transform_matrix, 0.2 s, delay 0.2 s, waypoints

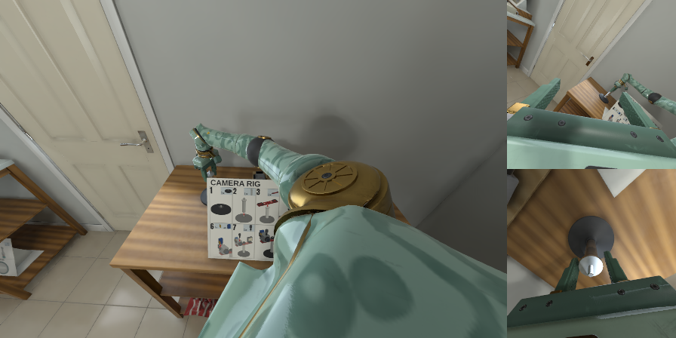R 521 -515 136, 0 0 -100, 4 100 0, 46. L 370 249 344, 68 -73 -7, -64 -64 43, 110. Base. Head -63 38. Camera 71 -77 647, 36 -70 -62, -89 -46 0
right matrix: -0.999 0.039 -0.001 0.521 0.039 0.999 0.000 -0.515 0.001 0.000 -1.000 0.136; gripper: 0.046
left matrix: 0.356 -0.642 0.679 0.370 0.243 -0.638 -0.730 0.249 0.902 0.425 -0.071 0.344; gripper: 0.110
base: 0.000 0.000 0.000
head: -1.097 0.668

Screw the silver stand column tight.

right matrix: -0.684 -0.730 -0.002 0.520 -0.730 0.684 -0.001 -0.515 0.002 0.001 -1.000 0.137
left matrix: 0.356 -0.642 0.679 0.369 0.244 -0.638 -0.730 0.249 0.902 0.425 -0.071 0.344
base: 0.000 0.000 0.001
head: -1.095 0.668
